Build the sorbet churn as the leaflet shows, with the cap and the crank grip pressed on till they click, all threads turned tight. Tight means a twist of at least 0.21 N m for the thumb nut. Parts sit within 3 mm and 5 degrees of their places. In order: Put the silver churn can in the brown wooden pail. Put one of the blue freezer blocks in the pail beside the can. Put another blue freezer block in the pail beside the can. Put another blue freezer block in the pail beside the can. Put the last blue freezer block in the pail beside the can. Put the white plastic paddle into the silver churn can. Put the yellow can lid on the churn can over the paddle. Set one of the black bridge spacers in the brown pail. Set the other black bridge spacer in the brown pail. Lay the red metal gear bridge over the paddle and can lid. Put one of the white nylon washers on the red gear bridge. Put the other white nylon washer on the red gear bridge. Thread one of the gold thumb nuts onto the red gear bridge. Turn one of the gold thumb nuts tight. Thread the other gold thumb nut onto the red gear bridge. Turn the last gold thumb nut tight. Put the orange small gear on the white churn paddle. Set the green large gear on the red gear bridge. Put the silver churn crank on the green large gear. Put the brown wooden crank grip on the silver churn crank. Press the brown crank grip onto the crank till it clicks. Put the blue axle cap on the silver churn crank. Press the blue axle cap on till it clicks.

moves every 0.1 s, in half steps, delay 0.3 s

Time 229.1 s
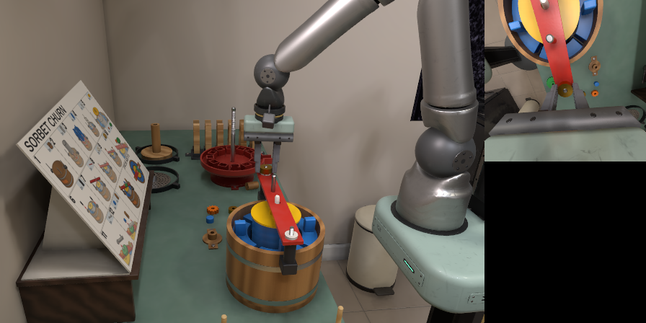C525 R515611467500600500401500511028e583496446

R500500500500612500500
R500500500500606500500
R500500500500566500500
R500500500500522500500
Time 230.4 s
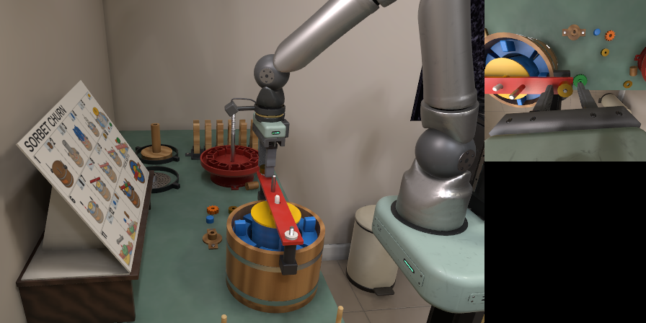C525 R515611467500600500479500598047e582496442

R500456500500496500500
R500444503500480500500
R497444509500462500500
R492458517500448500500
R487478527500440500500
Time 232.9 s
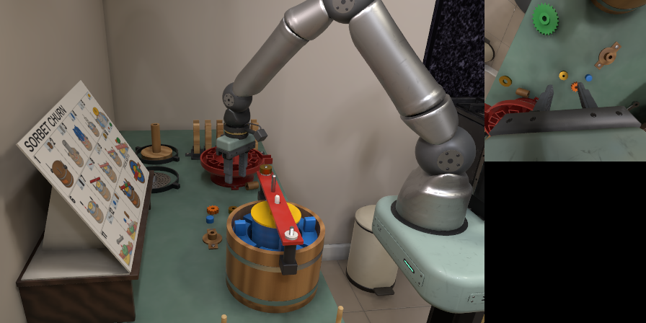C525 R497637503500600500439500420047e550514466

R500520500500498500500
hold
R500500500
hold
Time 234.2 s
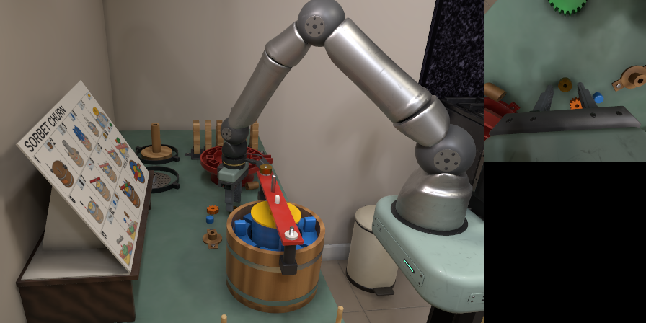C525 R497660505501600500462500408047e540527475

hold
R500498500500500503460
R500500500499500501460
R500500500500500500469
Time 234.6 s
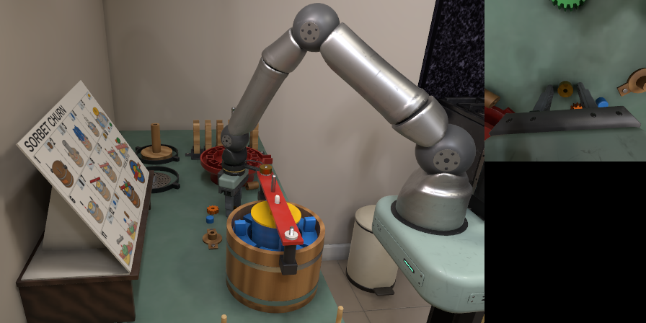C525 R497663505500600500462500408047e538530476

hold
hold
hold
R500478500500496500500
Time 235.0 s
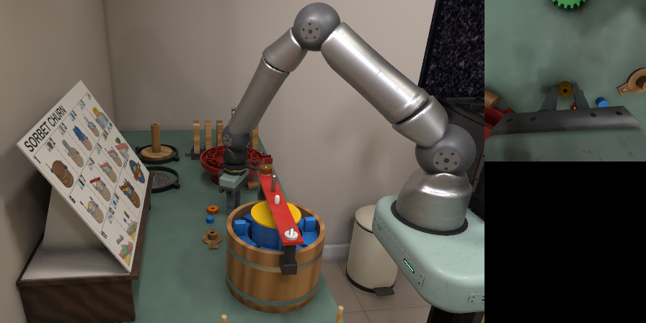C525 R497663505500600500462500408029e539529477

R500452500500486500500
R501426496500466500500
R503412491500448500500
R504408484500440500500
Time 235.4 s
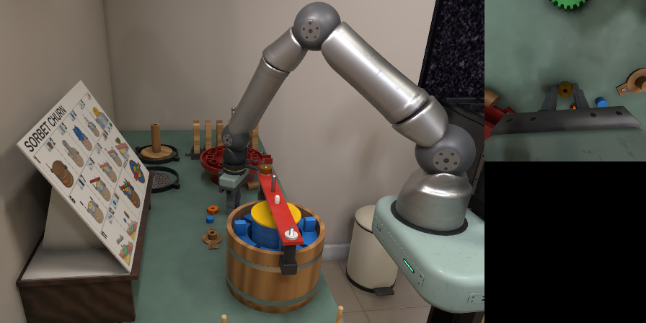C525 R496661505500600500463500407029e539528476

R506410480500438500500
R507414473501436499500
R510418467501436499500
R508424460499438499500
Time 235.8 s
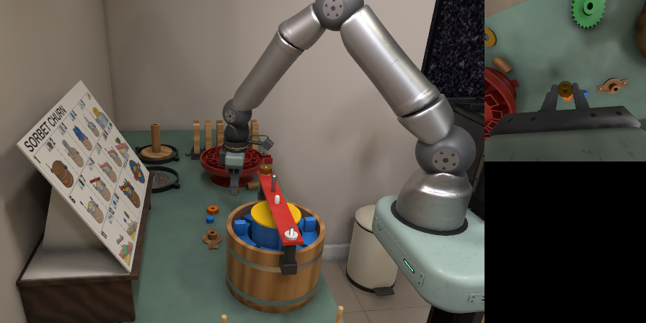C525 R497643503499600500498500400029e550517474

R510430453499438499500
R512436448500436500500
R515440442500436500500
R517446438499436499500
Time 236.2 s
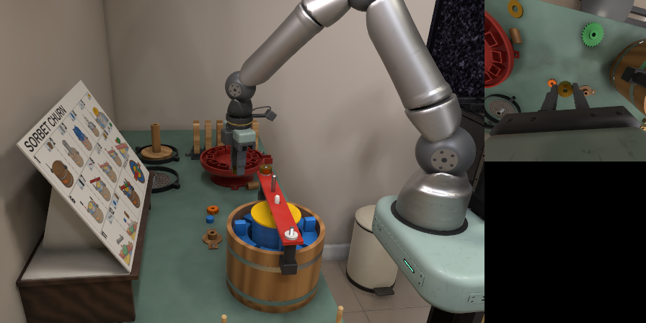C525 R499625496500600500545500411029e563507470

R517452432499436499500
R518456425500436500500
R521460419500436500500
R524464414500438500500
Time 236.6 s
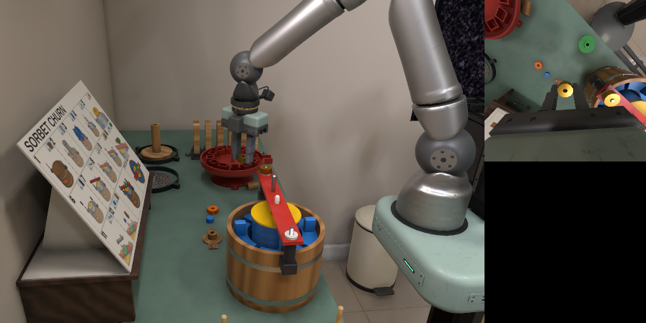C525 R502611483500600500582500443029e574500464

R523468408499438499500
R523472402499436499500
R525474401500436500500
R525476404500438500500
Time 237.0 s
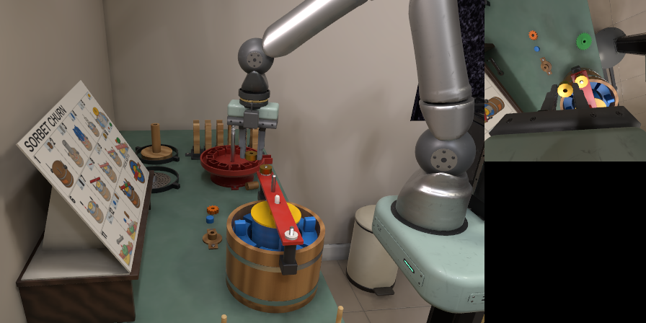C525 R507602465500600500599500489029e584496457

R523476408499436499500
R521480414499436499500
R521482419499438501500
R518486425499436501500
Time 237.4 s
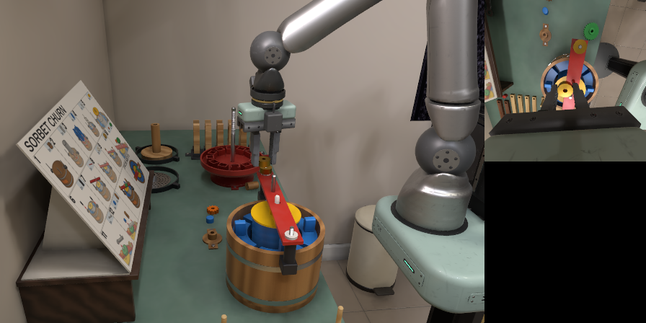C525 R512596444500600501593500538029e591494451

R517488432499436499500
R515490436499438499500
R515494439500440500500
R518502428500452500500
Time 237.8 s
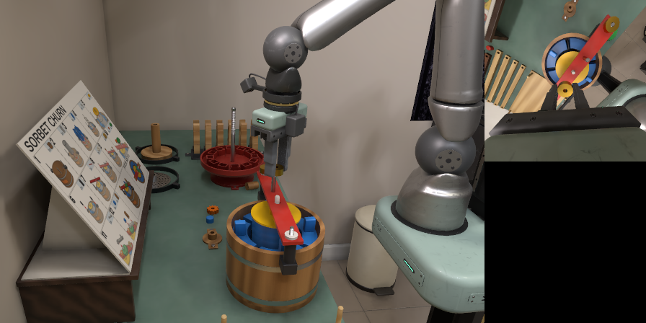C525 R517592425500600500563500578029e595493447

R519512421500464500500
R514522443500476500500
R507530476500484500500
R501520496
